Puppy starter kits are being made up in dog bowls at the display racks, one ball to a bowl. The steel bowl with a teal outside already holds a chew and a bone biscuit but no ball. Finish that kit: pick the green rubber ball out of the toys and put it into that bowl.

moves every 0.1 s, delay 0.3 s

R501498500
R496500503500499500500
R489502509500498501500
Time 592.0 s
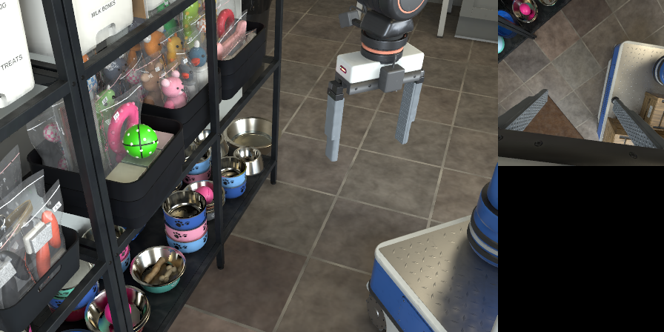C537 R550641448499600500592501539128

R479505516499495503500
R470508523498491505500
R463510528497488508500
R460510529497487511500
R461508527498486513500
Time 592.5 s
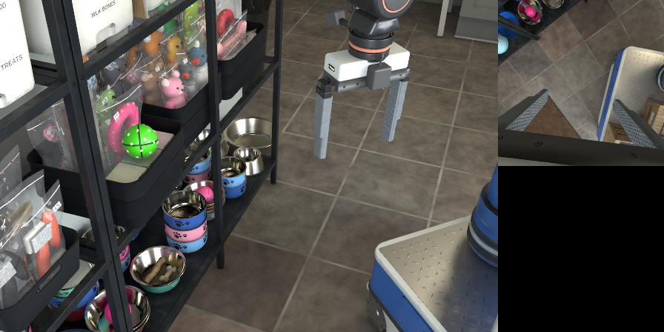C537 R541644455496600498589505545128

R463508525499486515500
R466507523499486515500
R468506520499487516487
R472505516498488516500
R476503513497488516500
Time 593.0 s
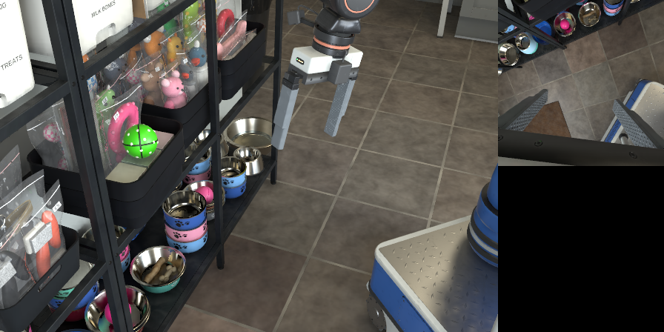C537 R523649467478597491574523563128

R478502511498489517500
R479502509499490518500
R480501509500492518500
R481500509501493518500
R481500510504494518500
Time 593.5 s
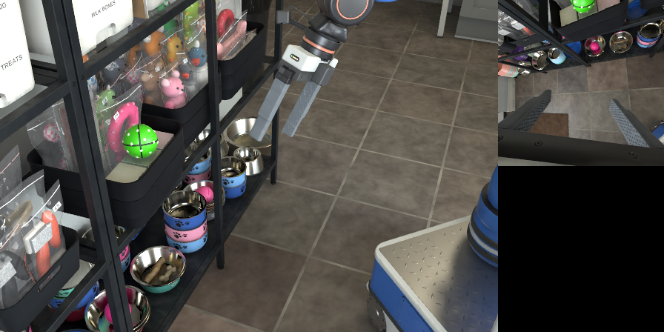C537 R509652475455587480549543576115

R481501510506495519500
R481501510507496518500
R481501511508497518500
R480501512510498517500
R479502514512500516500
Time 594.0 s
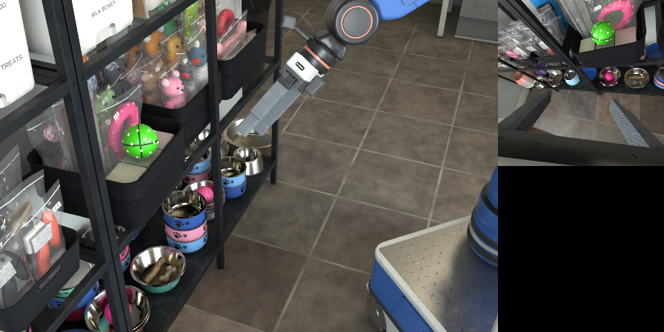C537 R498653480432569477523551583115

R478503514513502515500
R478504515514504514500
R476504516515505512500
R474505516516506510500
R471507517517507507500
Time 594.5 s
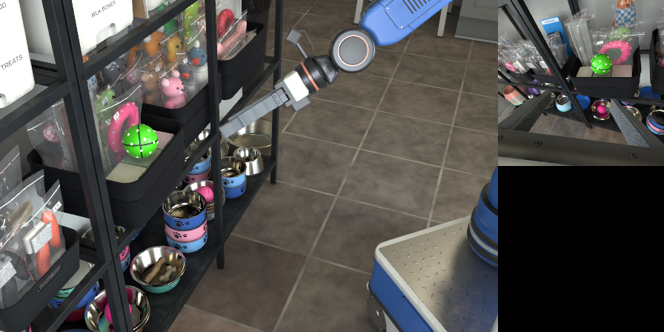C537 R485655488413549491510535593115

R469509518517508504500
R468510517515507502500
R469510514512505501500
R475508510508503500500
R482505506505501500500
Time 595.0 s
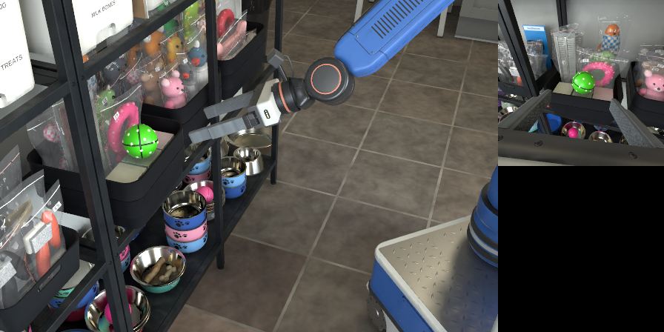C537 R471660497409540512518511598115

R490501503
R496499501
hold
hold
hold
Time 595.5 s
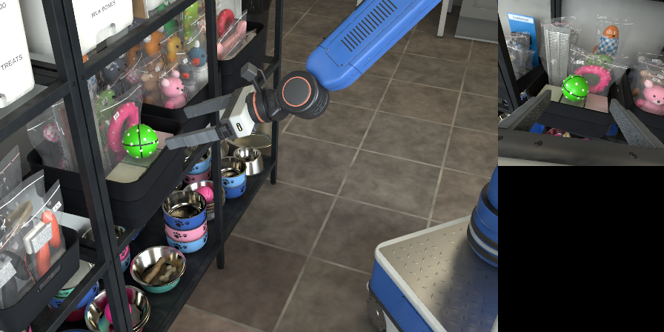C537 R461664501409538519521500598115

hold
hold
R502496499
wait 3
R494501498
R485504497
R474509497
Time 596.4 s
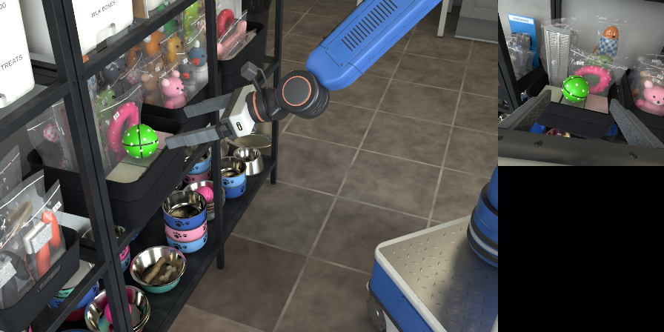C537 R461663500409538519521500598115

R468512498
R467513501
R470510503
R475507504
R479506503
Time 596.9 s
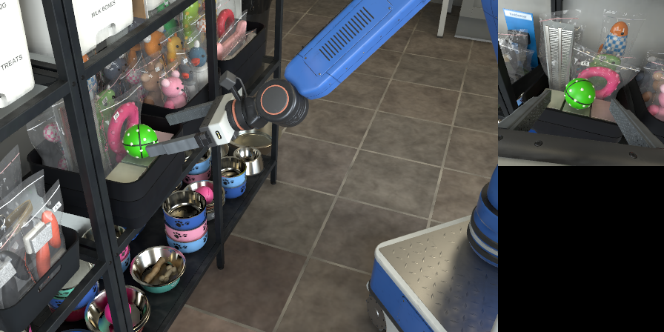C537 R449668499410538519521500598115

R485505503
R490502502
R496500501
hold
hold
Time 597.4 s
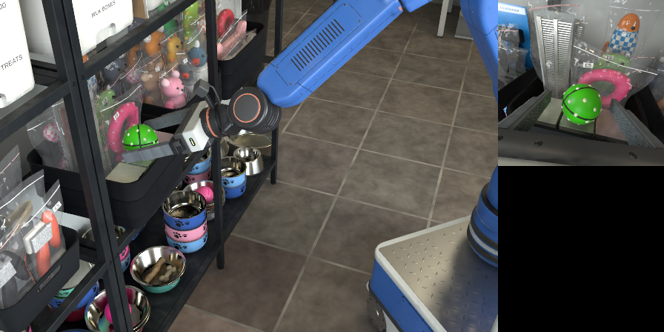C537 R437673501409538519521500598115

R501497500500501500460
R501497500500501500460
R501498500501500501460
R501498500
R501498499500500500460
R501497499500500500460
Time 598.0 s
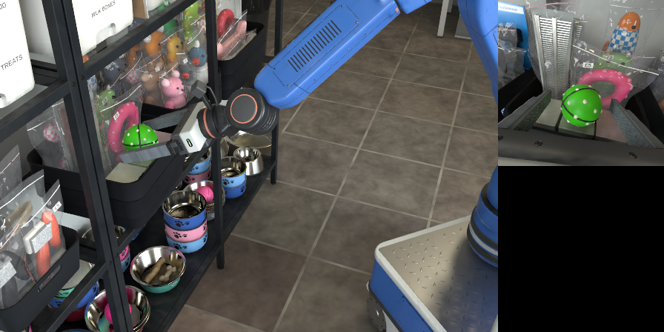C537 R437673502410538520522500598115

R501497500500500500460
R501498500500500500460
R501497500500500500490
R501497499500500500490
R500497499500500500490
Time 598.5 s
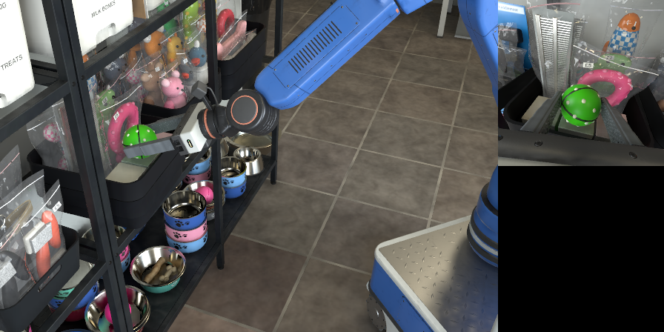C537 R437674502409537520522500598070

R500498499500500500490
R501498500
hold
hold
hold
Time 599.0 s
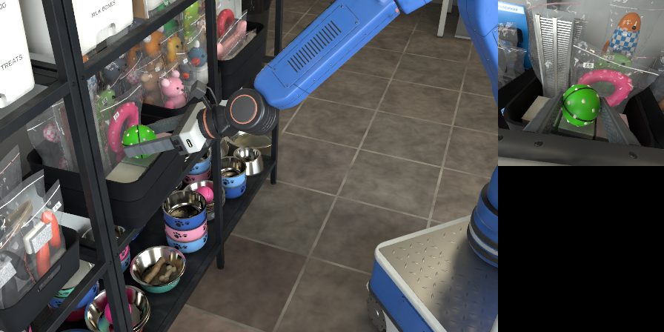C537 R437674501410538520522500598068

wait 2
R501488500
R502478499
R509468497
R519465495
R534470492
R546483489
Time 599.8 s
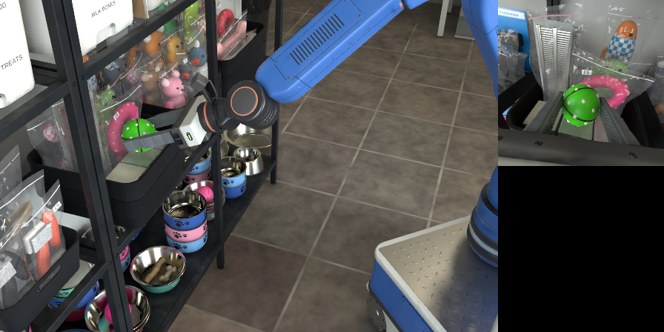C537 R438667501410538520522500598068

R552498490
R552511494
R546526499500500499500
R538538504500500498500
R529546509499500496500
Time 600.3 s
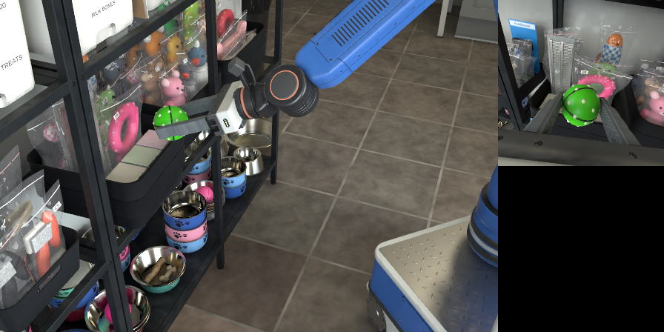C537 R460661497409537520522500598068

R523549512499500495500
R517551515499501495500
R513553515499501495500
R510552515499500495500
R509552516499500495500
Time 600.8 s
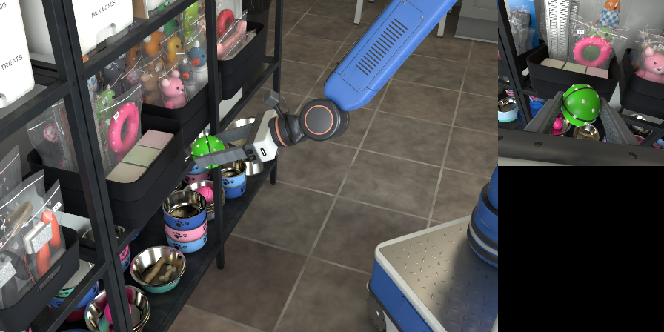C537 R474682501411542519521500598068

R508552517499500495500
R507552517499500495500
R502552517499500495500
R497552516499500495500
R491552515499501494500
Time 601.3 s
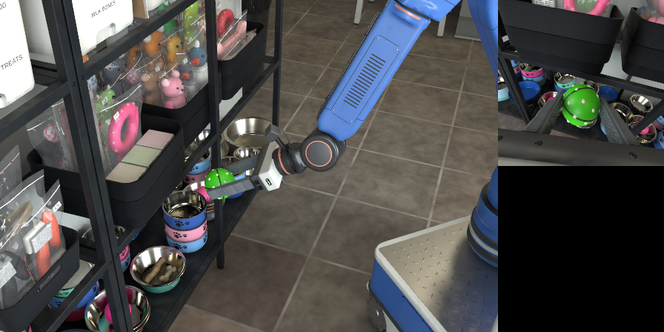C537 R479711510415550518521500598068

R487550514499501495500
R481548514499500495500
R476546513499500495500
R471543512499500495500
R468541511499500495500
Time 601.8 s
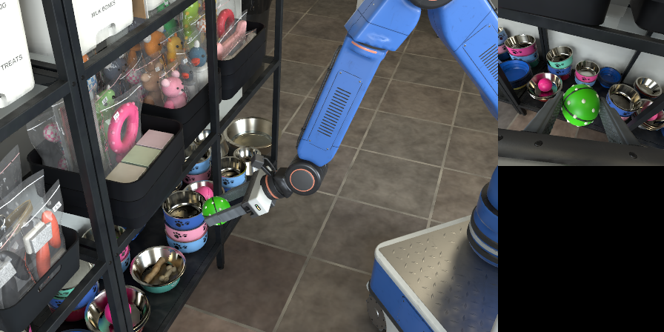C537 R473742519421559518522500598068

R465538510499500496500
R463536509499500497500
R462534509
R463532508
R468527507500500500500
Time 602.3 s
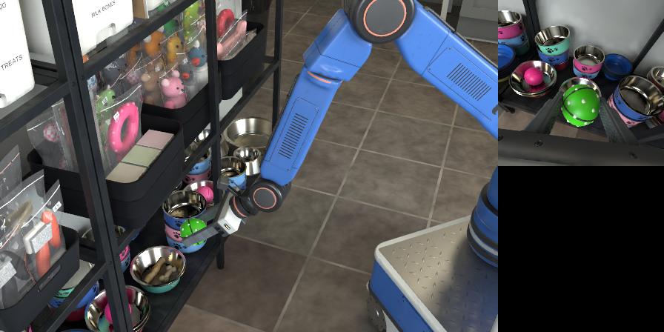C537 R457763524426566517522500598068

R474521506
R482514504
R488509502
R494502501
hold
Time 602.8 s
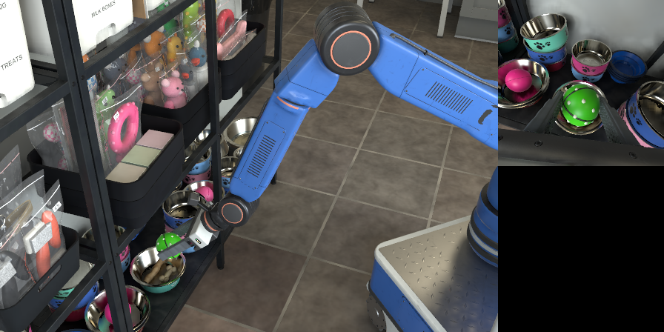C537 R440780528428567516522500598068

hold
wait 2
R500497499
R499497499
hold
hold
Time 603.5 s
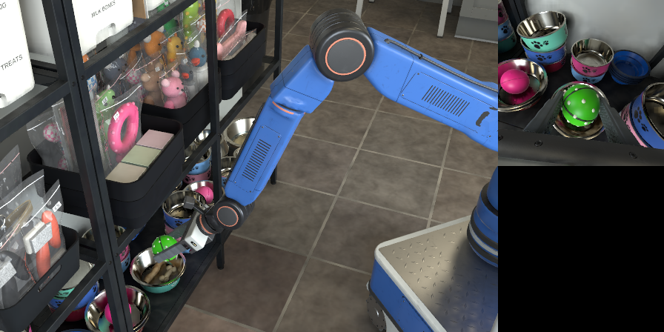C537 R438781528427567516522500598068

hold
R496503504
R492510507
R490518509500499500500
R491522508
R494523506
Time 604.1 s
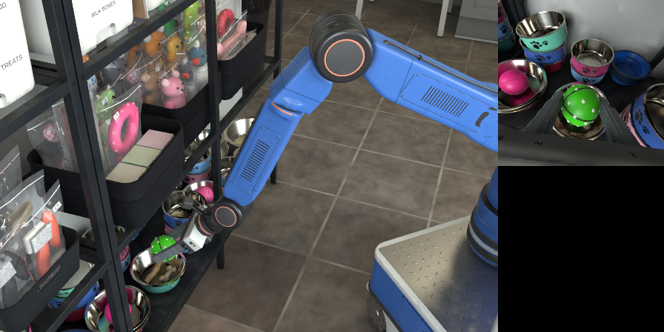C537 R436783529427567516522500598068

R497522503
R498517501
R500513501
R500507500
R501505500
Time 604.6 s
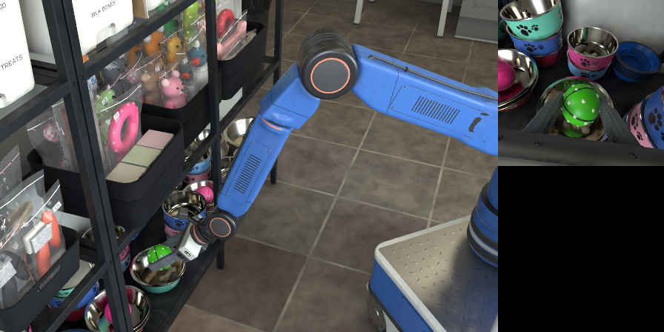C537 R433796532427567516521500598068

hold
hold
R500497500
hold
R500498500500500500520
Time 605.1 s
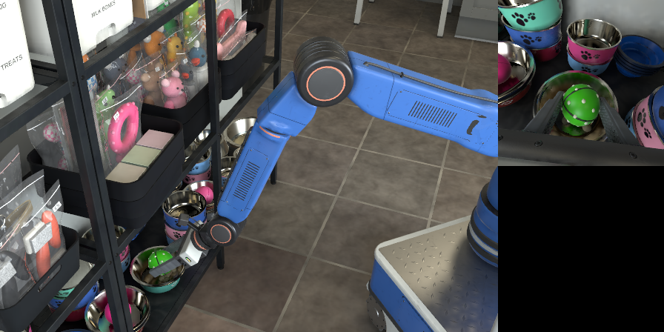C537 R433799532427567516521500598068

hold
hold
hold
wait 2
R501496499
R504490499
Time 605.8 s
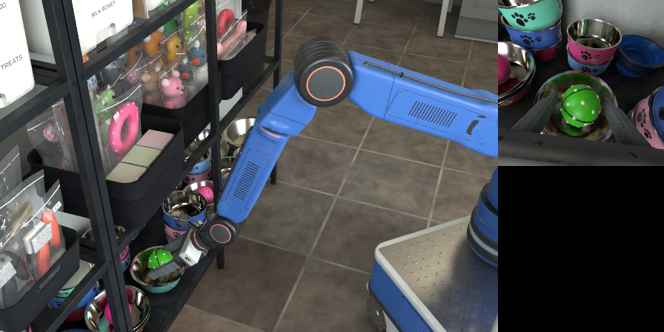C537 R433799532427567516521500598088

R509483498
R516474496
R523468494500500500540
R529463494
R533462493
R535462492
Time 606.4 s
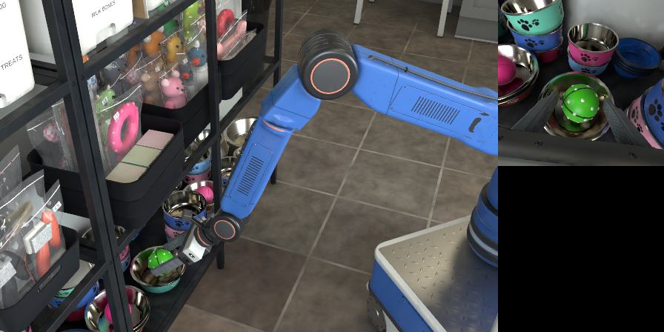C537 R438792531427567516521500598088

R535464492
R532468492
R527473493
R522479495
R516484497
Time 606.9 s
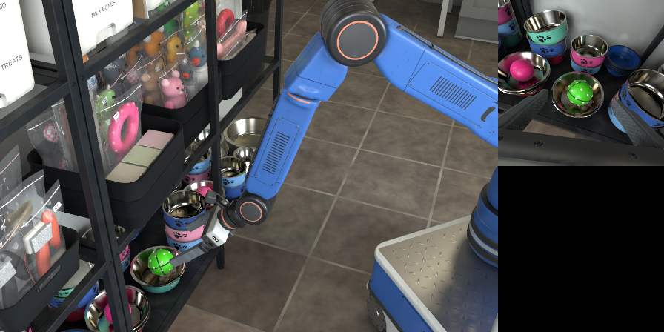C537 R455773527427567516521500598128

R508490498
R503496499
hold
hold
hold
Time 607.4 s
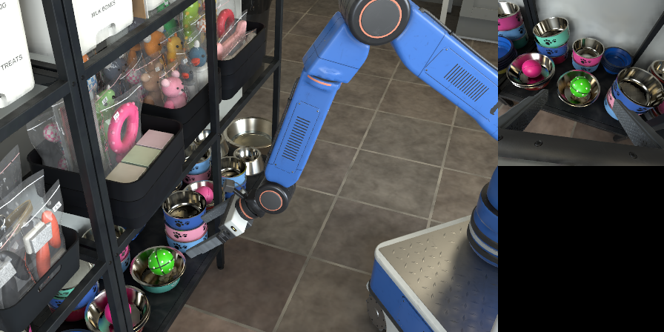C537 R464766525427567516521500598128

hold
hold
hold
hold
hold
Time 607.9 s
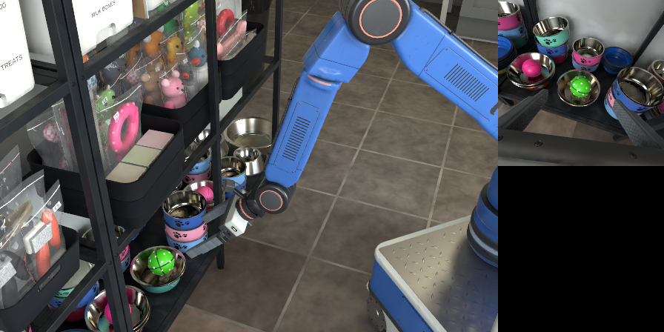C537 R464766525427567516521500598128

hold
hold
hold
hold
hold
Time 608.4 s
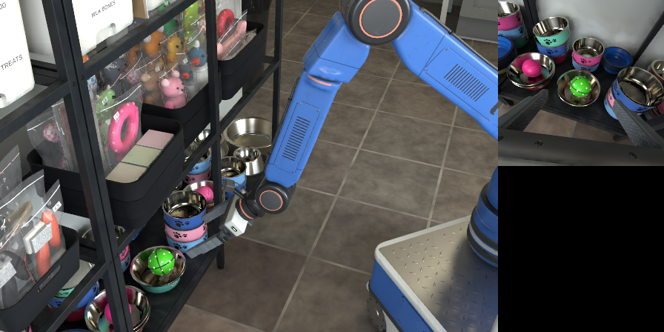C537 R464766525427567516521500598128

done
